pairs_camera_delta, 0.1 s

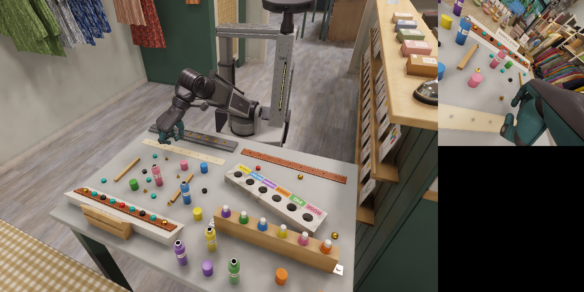R -167 -11 898, -1 76 65, -76 42 -50, 2, tips 18 33 104, 19 63 104, 6 36 87, -9 31 78, -18 32 70. Base. Camera 581, -5 -78 -62

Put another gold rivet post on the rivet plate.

position x=-13 y=+16 z=-15 rotation rx=-1.7 ry=+6.6 rz=+2.9 grip=+1 thumb thumb_x=+0 thumb_y=+0 thumb_z=-1 index index_x=+0 index_y=+0 index_z=+0 middle middle_x=+0 middle_y=+0 middle_z=+0 ring ring_x=+0 ring_y=+0 ring_z=-1 little little_x=+1 little_y=+1 little_z=+0 | base forward=+0 left=+0 turn_left=+0.0
